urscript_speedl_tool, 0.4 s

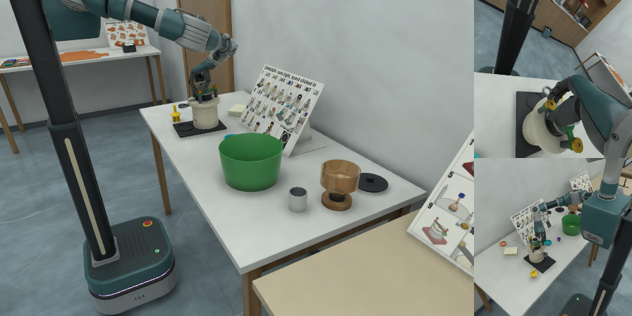R -177 393 1349, -12 99 0, -98 -12 17, 18, tips 15 31 123, 23 64 125, 6 64 125, -10 40 61, -21 40 54. Base. Camera 1333, -2 48 88, 100 4 0

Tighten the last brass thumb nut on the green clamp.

speedl(in_tool([0.005, 0.003, 0.002, 0.01, -0.20, 1.83]), a=5)
rq_move(247)
set_thumb([0.000, 0.000, 0.000])
set_index([0.000, 0.000, 0.000])
set_middle([0.000, 0.002, 0.002])
set_ring([0.000, 0.002, -0.008])
set_little([-0.001, 0.000, -0.004])
set_base([0.000, 0.000, 0.000])
